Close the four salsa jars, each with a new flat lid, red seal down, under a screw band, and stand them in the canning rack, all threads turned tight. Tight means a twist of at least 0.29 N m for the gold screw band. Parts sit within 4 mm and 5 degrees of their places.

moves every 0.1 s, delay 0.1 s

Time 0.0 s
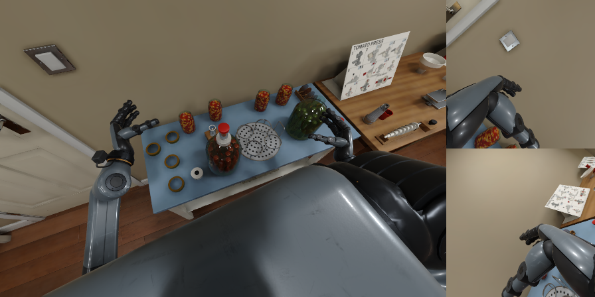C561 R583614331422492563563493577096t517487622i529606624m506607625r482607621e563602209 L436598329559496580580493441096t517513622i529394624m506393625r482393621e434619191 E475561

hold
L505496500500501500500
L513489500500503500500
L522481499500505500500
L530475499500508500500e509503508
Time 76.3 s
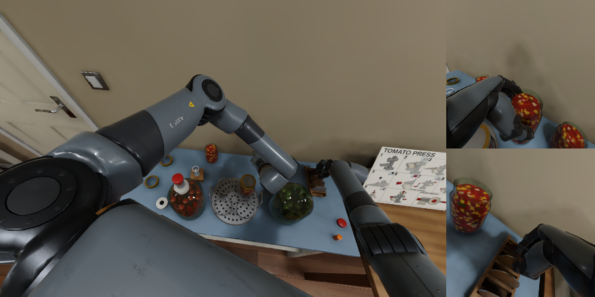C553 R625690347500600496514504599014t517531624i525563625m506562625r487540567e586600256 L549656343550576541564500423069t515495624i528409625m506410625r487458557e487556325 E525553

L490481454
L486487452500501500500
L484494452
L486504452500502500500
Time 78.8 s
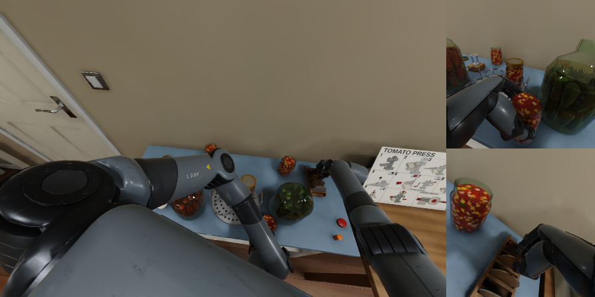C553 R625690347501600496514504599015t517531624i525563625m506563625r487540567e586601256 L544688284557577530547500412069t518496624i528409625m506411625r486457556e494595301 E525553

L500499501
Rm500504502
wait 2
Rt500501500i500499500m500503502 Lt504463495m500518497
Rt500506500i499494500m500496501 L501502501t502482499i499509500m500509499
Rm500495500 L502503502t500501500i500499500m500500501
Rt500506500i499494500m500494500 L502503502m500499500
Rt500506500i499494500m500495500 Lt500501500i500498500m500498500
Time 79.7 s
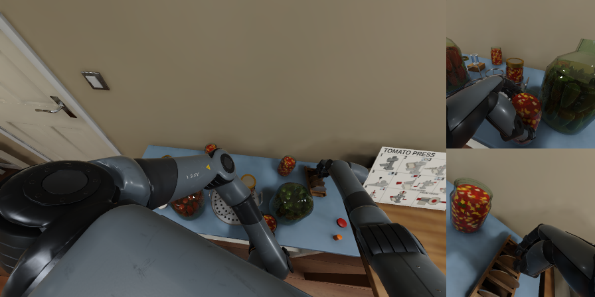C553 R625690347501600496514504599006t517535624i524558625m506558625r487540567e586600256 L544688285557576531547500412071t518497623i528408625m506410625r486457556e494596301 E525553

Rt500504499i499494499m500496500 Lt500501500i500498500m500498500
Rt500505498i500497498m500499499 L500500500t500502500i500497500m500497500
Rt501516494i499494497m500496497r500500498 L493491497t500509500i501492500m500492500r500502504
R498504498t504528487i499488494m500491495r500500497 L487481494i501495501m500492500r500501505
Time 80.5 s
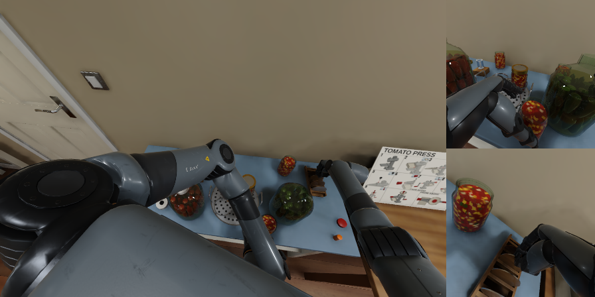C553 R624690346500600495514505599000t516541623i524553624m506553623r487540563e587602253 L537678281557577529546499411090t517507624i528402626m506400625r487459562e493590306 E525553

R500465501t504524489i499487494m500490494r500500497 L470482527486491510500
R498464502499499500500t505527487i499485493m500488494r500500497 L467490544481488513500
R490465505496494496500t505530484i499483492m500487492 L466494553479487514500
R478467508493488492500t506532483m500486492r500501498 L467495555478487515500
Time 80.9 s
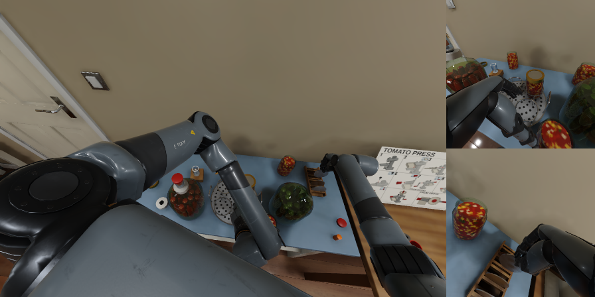C553 R624675347500600494513506599000t516541623i524553624m506553623r487540559e591604245 L524670292542588520558490420090t517507624i528402626m506400625r487460566e480579322 E525553

R462473509490482489500 L467495554478487515500
R449481508488478488500r500501499 L466494553479487514500
R440488506488477488500 L464494552479486513500
R438492504489476488500r500501499 L461494551480486513500
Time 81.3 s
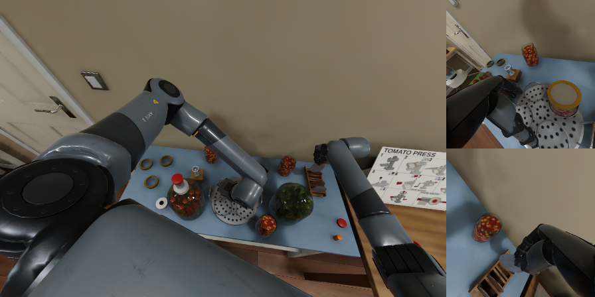C553 R610664349518597483490519598000t517541623i524553624m506552623r487541557e591603247 L508668314520598495576481438090t517507624i528402626m506400625r487460566e458564331 E525553

R438496499490476488500 L458494546483486513500
R438497495491475488500 L455494542486486512500
R440499489493474489500 L450494535489486510500
R442499484494474489500 L446495527493486508500
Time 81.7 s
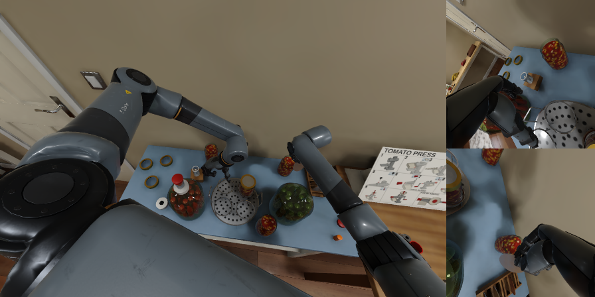C553 R583661349543588481461538584000t517541623i524553624m506552623r486542557e586604251 L490665333505596472591484461090t517507624i528402626m506400625r487460566e444559331 E525553

R446500478496475487500 L443499519498487507500
R448501473497475486500 L440502514503489505500
R454503469498476486500e500505493 L440506509506490503500
R458503465498476485500 L441510504508491503500
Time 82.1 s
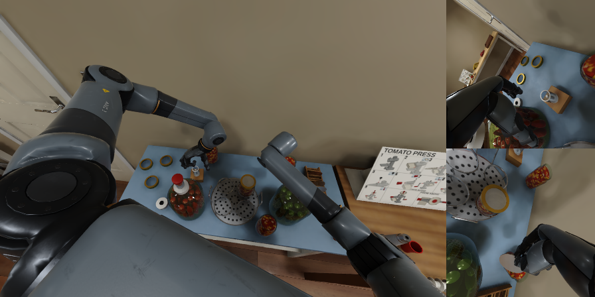C553 R560660341565576497441552562000t517541623i524553624m506552623r486542556e582607249 L464665343502595468598491481090t517507624i528402626m506400625r487460566e430556329 E525553

R462505461498477484500 L442514501509492502500
R466507457498478482500 L442518499510493501500
R471509455498478481500 L443521497511494501500
R474510454497479480500 L445524496510494501500
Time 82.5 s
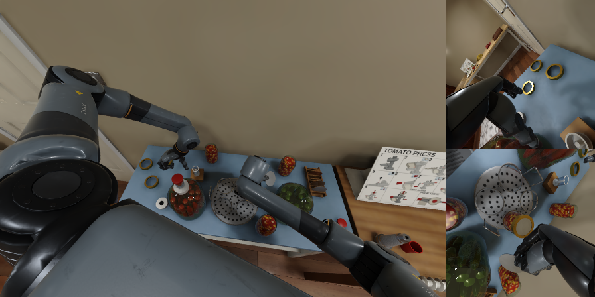C553 R543662325579558522439569538000t517541623i524553624m506552623r486542556e582609246 L438671344503598481600496493090t517507624i528402626m506400625r487460566e416554323 E525553

R478511453496481479500 L446527494509494501500
R481512453495483478500 L448528492509495501500
R485514452493483478500 L452529488507495501500
R488513454492484478500i499482491 L459527487504496501500
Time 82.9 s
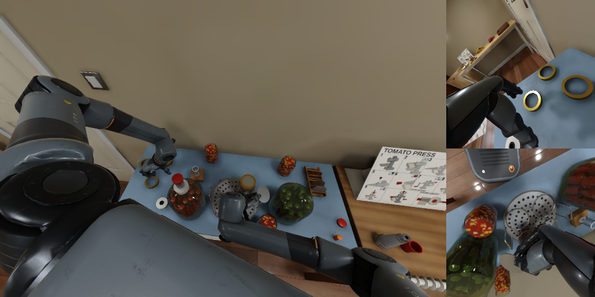C553 R533665305583533545456588517000t517541623i524553624m506552623r486542556e580612243 L414683342502600496600498501090t517507624i528402626m506400625r487460566e409557317 E525553

R493511457492485479500 L470522488502497501500
R496509461492487482500 L480516490501498501500
R501505470493490486500 L490508494500499501500
R503501480495492491500
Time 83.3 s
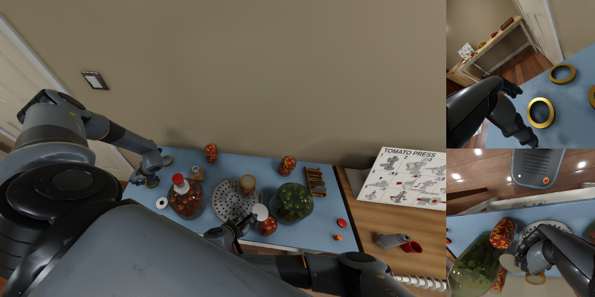C553 R529670286577514562484599499000t517541623i524553624m506552623r486542556e576614242 L400693337501600500600499506090t517507624i528402626m506400625r487460566e408563315 E525553

R503500490497496496500t506529486i499483492m500488493r500501500
Rt505522490i499487494m500491495
hold
hold
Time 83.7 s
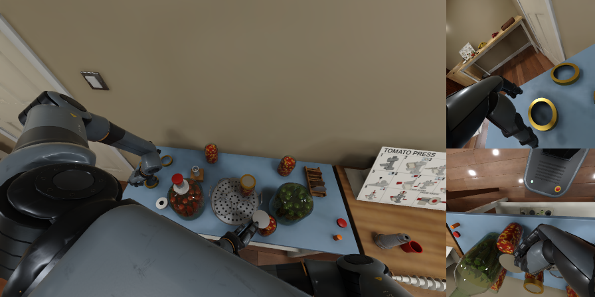C553 R530670281574510567493599493000t517541623i524553624m506552623r486543556e576614241 L399693337500600500600500506090t517507624i528402626m506400625r487460566e407563315 E525553

R506505497500501499500 L501509505
R512511495500500498500 L502518510e513517506
R515514494499500498500e507498499 L502521510
R516513494499500498500 L502521509
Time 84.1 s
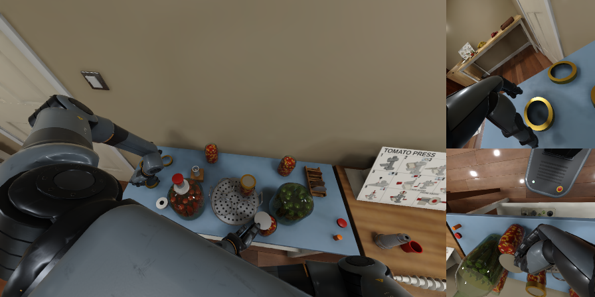C553 R533673279574509567494600493000t517540623i524553624m506552623r486543556e578614240 L399698340501600499600500506090t517507624i528402626m506400625r487460566e412569317 E525553

R511512496 L501520505
R506510498499500499500 L500516501
R503508499 L500509500
R501507500
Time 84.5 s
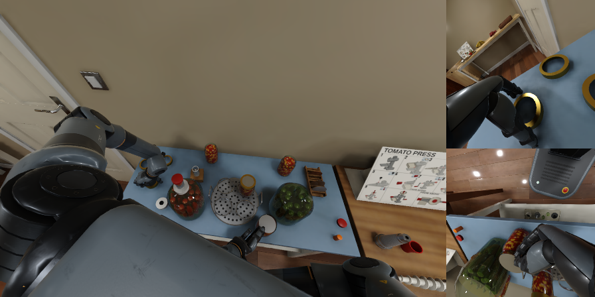C553 R537677278574508567496600492000t517540623i524553624m506552623r486543556e579614239 L399706341500600499600500506090t517507624i528402626m506400625r487460566e414576316 E525553

hold
Lm500501500
Rt504524489i499486494
Rt504522490i499487494
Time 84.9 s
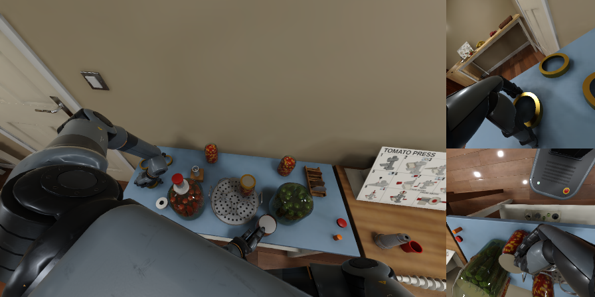C553 R537679278574508566497600491000t517540623i524553624m506552623r486543556e578614239 L399707341500600499600500506090t517507624i528402626m506399625r487460566e415576317 E525553

Rt503517494i499490496m500493497 Lm500501500
Rt501506498i500497499m500498499
Rt500499500i500501500m500501500
Ri500501500m500501500
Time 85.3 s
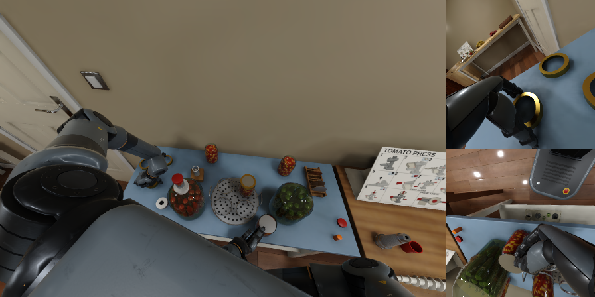C553 R537679278574508566497600491000t517539623i524553624m506553623r486543556e578614239 L399707341500600500600500506090t517507624i528402626m506399624r487460566e415576317 E525553

Rt500499500i500502500m500502500
Rt500498500i500502500m500502500
Rt500495500i501506500m500506500r500499502 Lm500502500
Rt500493500i501507500m500507501r500499505
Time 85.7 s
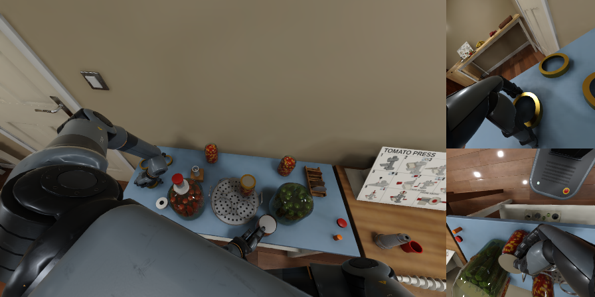C553 R537679278574509566497600491002t517537623i524556624m506555623r486543557e578614239 L400707341500600500600500506090t517507624i528402626m506399624r487460566e415576317 E525553

Rt500495500m500506501r500499505
Ri500503500r500499505
R500500499r500499505
R497500497i500501500m500501500r500499504 Lm500501501
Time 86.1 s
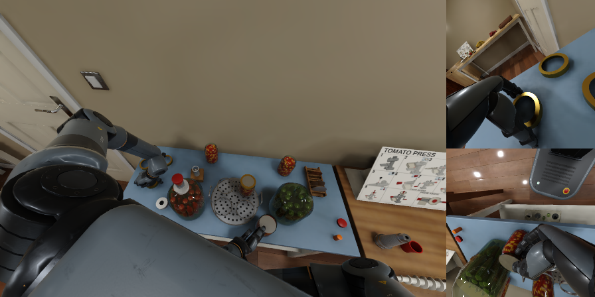C553 R537679278574508566497600491014t517531623i525562624m506562624r487542563e578614239 L400707341500600500600500506089t517507624i528402626m506400624r487460566e415576316 E525553

R494500494r500499503
R492500492
R493499492501500501500
R496495495
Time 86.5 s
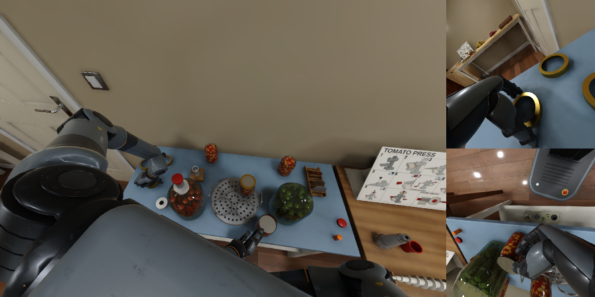C553 R535679275574508567496600491015t517531623i525563624m506563624r487540567e577615238 L399706341500600500600500506089t517507624i528402626m506400625r487460566e415576317 E525553

R499490498501500502500
R500488501
R502488502500500501500
R505493504500500501500
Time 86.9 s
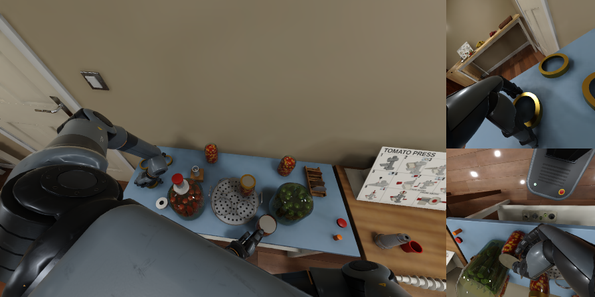C553 R534675275574510567494600493015t517531623i525563624m506563624r487540567e578615238 L399706341500600500600500506089t517507624i528402626m506400625r487460566e415576317 E525553

R507498506501500501500
R507500507
R507500507
R506500506
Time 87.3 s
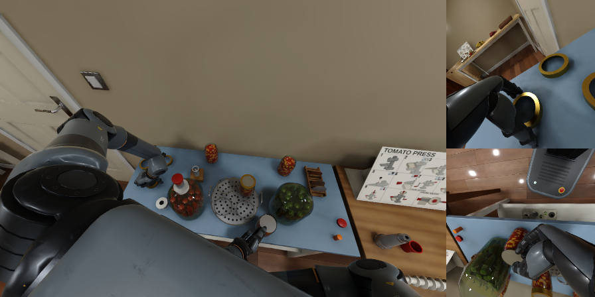C553 R537674277574510567493599493015t517531623i525563624m506563624r487540567e581613239 L399706341500600500600500506089t517507624i528402626m506400625r487460566e415576317 E525553

R504500504 Lm500500499
R504500503
R504501503m500501501
hold
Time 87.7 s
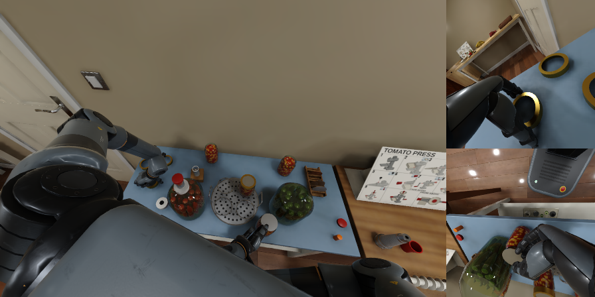C553 R539674279574510567493599493015t517531623i525563624m506563624r487540567e583612239 L400707341500600500600500506089t517507624i528402626m506400624r487460566e415576317 E525553

Lm500500501
Li501495497
Li501494497
R498499499t500497500i500503500m500504500 Lt500497500i500498498m500504500
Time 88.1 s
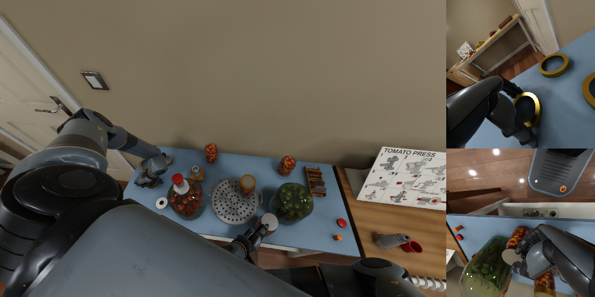C553 R539674279574510567493600493015t517531623i525563624m506562624r487540567e583612239 L400706341500600500600500506090t517507624i528401626m506400625r487460566e415576317 E525553

R491495493t500491500i501509500m500511500 Lt500492500i500505499m500509500
R485492486499500499500t500486500i501513500m500518500 Lt500488500i499508499m500512500
R487494485494495493500t500483500i502516500m500518500 Lt500489500i499507499m500512501
R494498488489489487500t500482500i502517500m500516500 Lt500490499i499508499m500512500
